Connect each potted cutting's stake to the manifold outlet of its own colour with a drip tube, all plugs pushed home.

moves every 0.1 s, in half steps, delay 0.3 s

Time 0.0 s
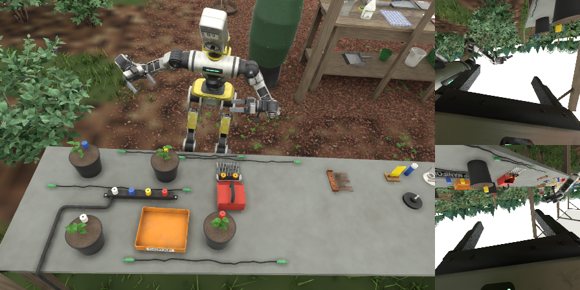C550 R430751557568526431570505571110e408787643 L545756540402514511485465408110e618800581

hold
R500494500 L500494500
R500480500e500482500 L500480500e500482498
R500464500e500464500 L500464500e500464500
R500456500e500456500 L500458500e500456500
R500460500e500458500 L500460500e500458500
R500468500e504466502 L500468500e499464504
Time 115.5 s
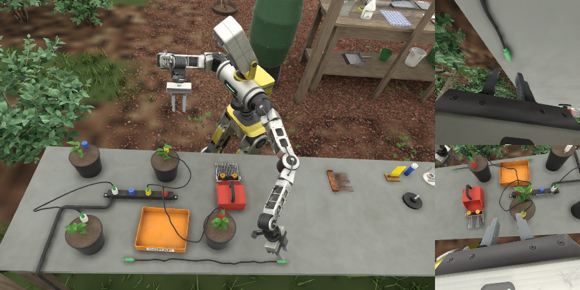C550 R480731495505577436401494486036e454726587 L605805359551581471549501587036e606749440

hold
L496508499500498500500
L494520499
L492536499500496498500
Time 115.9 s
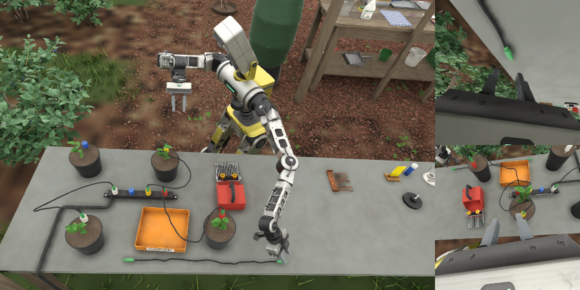C550 R480731495505577436401494486036e454726587 L607807357552579468552500586036e606749440

L492544499
L492542499500498500500
L498532500
L500522500
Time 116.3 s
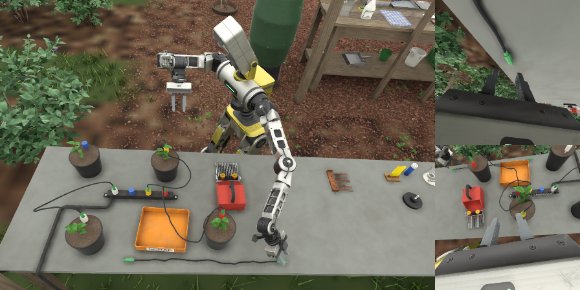C550 R480731495505577436401494486036e454726587 L606810357553579469551500586036e602752440

L500512500
hold
hold
L500500500500500500464
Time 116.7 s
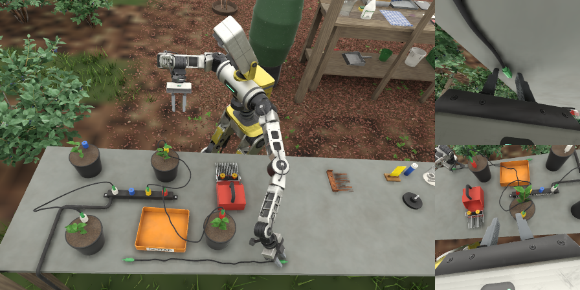C550 R480731495505577436401494486036e454726587 L605819357553579470549500587036e596756440

hold
hold
hold
hold
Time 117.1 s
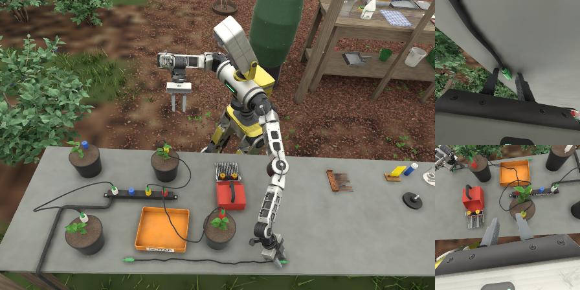C550 R480731495505577436401494486036e454726587 L605819357553579470549500587027e596756440

L500496500
L500490498498498500500
L498478498
L494468497496498501500
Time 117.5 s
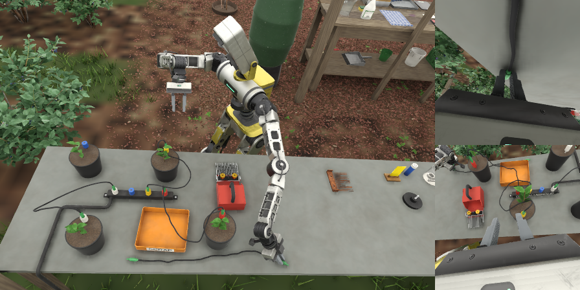C550 R480731495505577436401494486036e454726587 L605819357553579470549500587012e596756440

L490460497494498501500
L488454496492498501500
L487444494490496503500
L487434494490494503500
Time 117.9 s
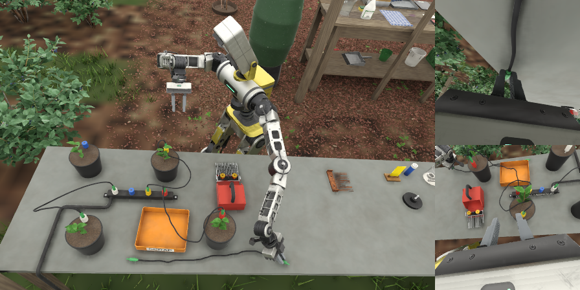C550 R480731495505577436401494486036e454726587 L605815357554579469548502588012e598754440

L483426494487494504500
L481418493483494504500
L481406493481492504500e511470495
L479400493481490504500e502470496
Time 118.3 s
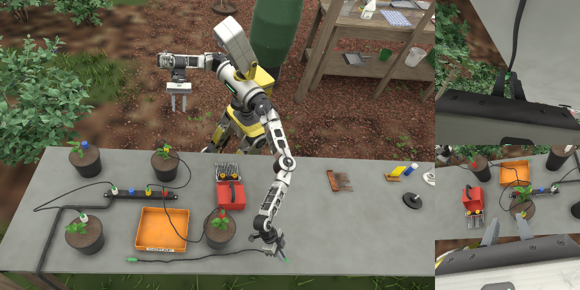C550 R480731495505577436401494486036e454726587 L602802356553577465545509589012e603750439

L477396493479490503500
L476394495477490503500
L476392495477490505500
L476390497477490505500
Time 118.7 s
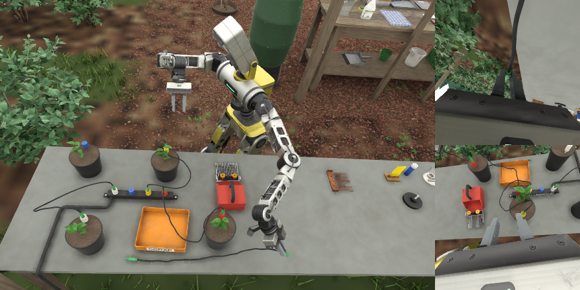C550 R480731495505577436401494486036e454726587 L597782354553574458540522589012e605743439

L478390499475490503500
L478392499473490503500
L480392501473490505500
L481390506475488505500
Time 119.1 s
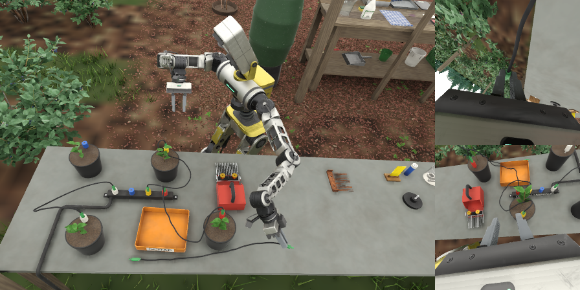C550 R480731495504577436401494486036e454726587 L592758353554568450532539587012e602739438

L483390508473488505500
L485390510471488504500
L486390512471488506500
L488390515471488506500
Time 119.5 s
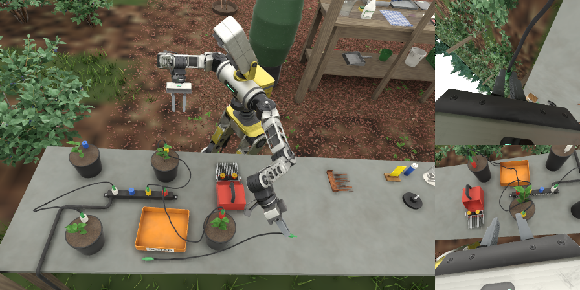C550 R480731495504577436401494486036e454726587 L588733354556559442523556580012e595734436

L491392519471488504500
L493392521469486504500
L495392526469486506500e473452509
L494392529467486506500e476450511
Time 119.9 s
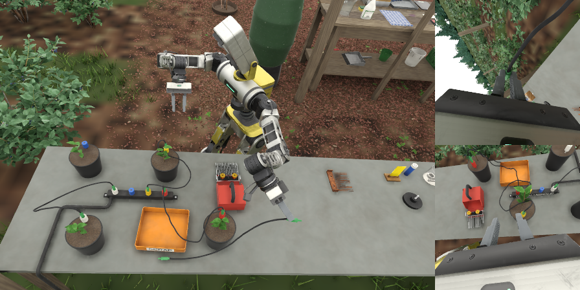C550 R480731495504577436401494486036e454726587 L584709357560548436513573567012e587727436

L500394534467486506500
L501396536467486506500
L505400539467486506500
L506402543467486506500
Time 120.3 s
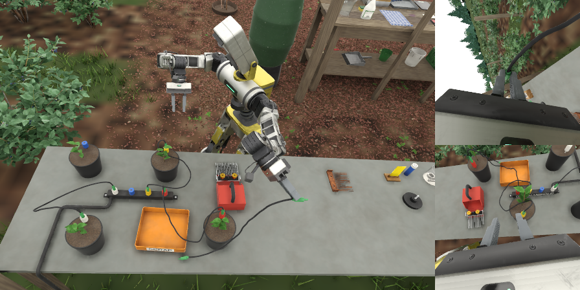C550 R480731495505577436401494486036e454726587 L583685362565535433503587549012e581716438

L510404550465486508500
L513408554465484508500
L517412557467484506500
L519416559465486506500
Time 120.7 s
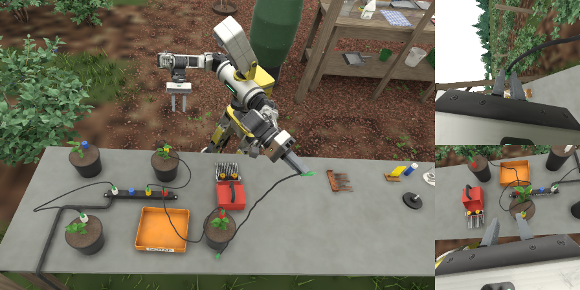C550 R480731495505577436401494486036e454726587 L584662371571522433494597525012e576706441

L520422563465486506500
L523426568467486508500
R502500498 L520432567467488508500
R502498498498500500500 L514438562469490508500
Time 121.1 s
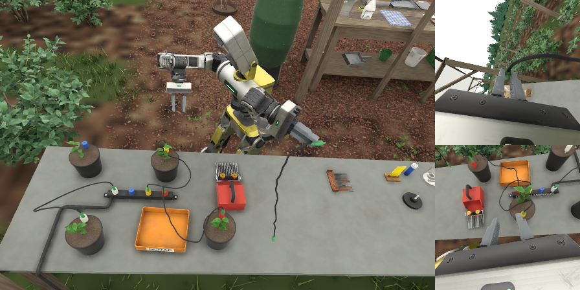C550 R480731495505577436401494486036e454726587 L588642384577508437488599498012e574698445

R505498495496500499500 L505446557473496507500
R507498495496500498500 L497454554475500507500
R509498493494498497500 L488462549475504509500
R511498491492498499500 L478468544477508509500e496484514
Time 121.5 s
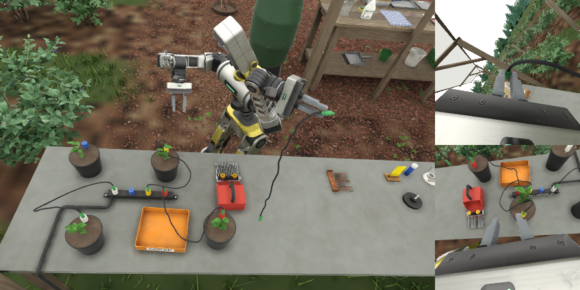C550 R480731495505577436401494486036e454726587 L592627398583498444483594472012e573692449

R512496487492500499500 L467474538479512507500
R514496486490500497500 L459478535481516508500
R516498484488498496500 L446486529483520508500
R518498484488498496500 L434490526485526508500
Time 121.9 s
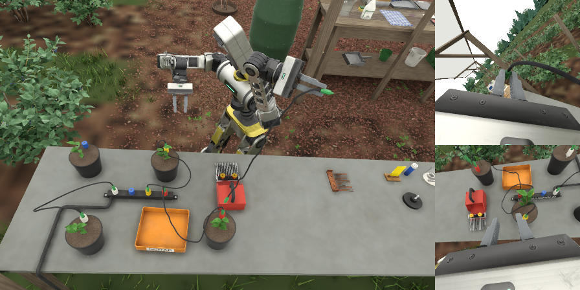C550 R482730493506574433401495485036e454727587 L589618409581492442476586455012e572688452

R519496480488498496500 L423494520487530506500
R521498479486498496540 L415496517489532507500
R521500479484498496540 L405498518489534507500
R521500479485498494540 L400500521489536507500
